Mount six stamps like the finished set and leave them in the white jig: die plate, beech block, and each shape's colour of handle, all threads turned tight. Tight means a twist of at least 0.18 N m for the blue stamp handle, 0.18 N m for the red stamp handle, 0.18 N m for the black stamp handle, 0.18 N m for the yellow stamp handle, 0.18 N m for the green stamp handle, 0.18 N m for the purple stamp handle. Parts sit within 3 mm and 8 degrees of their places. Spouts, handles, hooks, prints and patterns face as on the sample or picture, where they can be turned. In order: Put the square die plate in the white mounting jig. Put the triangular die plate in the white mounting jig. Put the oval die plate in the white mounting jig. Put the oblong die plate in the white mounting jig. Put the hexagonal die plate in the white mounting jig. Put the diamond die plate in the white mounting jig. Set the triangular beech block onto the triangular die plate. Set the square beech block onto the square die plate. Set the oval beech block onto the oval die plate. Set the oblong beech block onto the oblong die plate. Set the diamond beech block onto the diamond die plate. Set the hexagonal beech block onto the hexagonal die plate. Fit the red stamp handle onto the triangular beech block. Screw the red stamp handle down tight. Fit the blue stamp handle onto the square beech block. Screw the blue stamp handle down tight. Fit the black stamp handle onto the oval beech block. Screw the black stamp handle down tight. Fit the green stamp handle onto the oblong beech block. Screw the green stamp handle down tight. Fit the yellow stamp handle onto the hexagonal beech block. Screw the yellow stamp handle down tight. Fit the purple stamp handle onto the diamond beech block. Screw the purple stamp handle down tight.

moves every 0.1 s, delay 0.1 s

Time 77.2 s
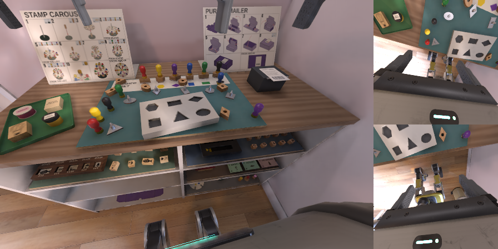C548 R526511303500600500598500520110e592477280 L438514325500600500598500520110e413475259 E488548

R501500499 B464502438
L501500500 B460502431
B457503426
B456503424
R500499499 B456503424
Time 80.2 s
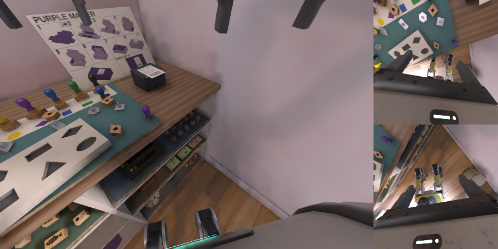C548 R526511303500600500598500520110e592477280 L438514325500600500598500520110e413475259 E488548

hold
hold
E512497
E537492
E571485
E604478
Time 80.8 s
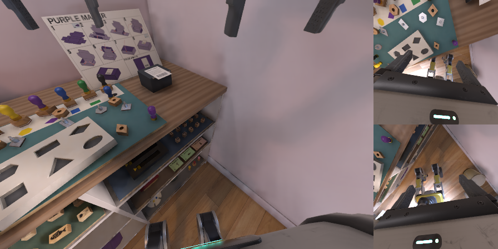C547 R535512299500600500600500508110e597477268 L450515332500600500600500508110e417476269 E495547

E629473
E643470
E643470
E630473
E605478
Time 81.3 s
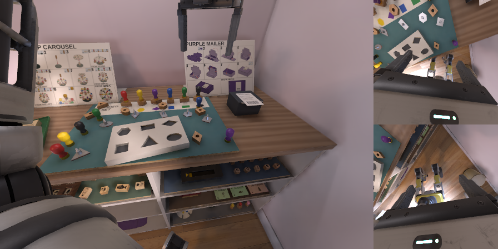C538 R571515258500600500581500441110e598480194 L528518339500600500581500441110e463479313 E536538

E570485
hold
hold
hold
hold
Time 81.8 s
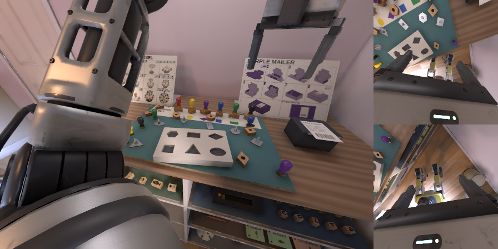C535 R576516240500600500564500423110e587482171 L554519328500600500564500423110e484480319 E550535

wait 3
R500498500 L500498500
R500491500e500491500 L500491500e500491500
R500483500e500482500 L500483500e500482500
R500476500e500477500 L500476500e500477500
R500473500e499477501 L500473500e501477499
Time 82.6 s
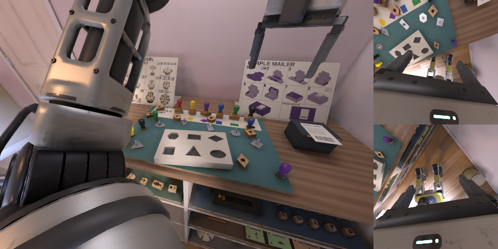C535 R576515240500600500564500423110e587480171 L554518329500600500564500423110e484478319 E550535

R500475500e499478501 L500475500e501478499
R500478500e500479500 L500478499e500479500
R500480500e500479500 L500480500e500479500
R500480500e500479500 L500480500e500479500
R500484500e501481499 L500484500e499480501
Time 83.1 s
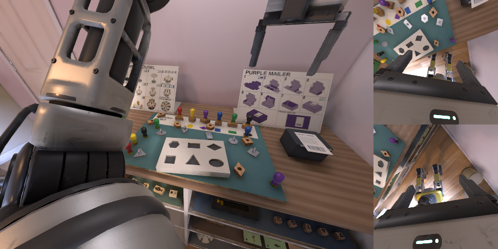C535 R576514240500600500564500423110e586480172 L554517329500600500564500423110e484478319 E550535

R500491500e502486498 L500491500e498485502
hold
hold
hold
hold
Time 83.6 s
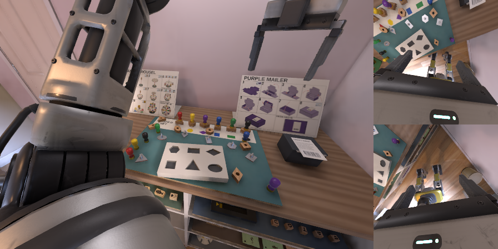C535 R576516240500600500564500423110e587482171 L554519329500600500564500423110e484480319 E550535

hold
L501500500
L502504501500498500500
L504509502500494501500e506507505
L507515503501490502500e510513510
L510520504501487502500e512516513
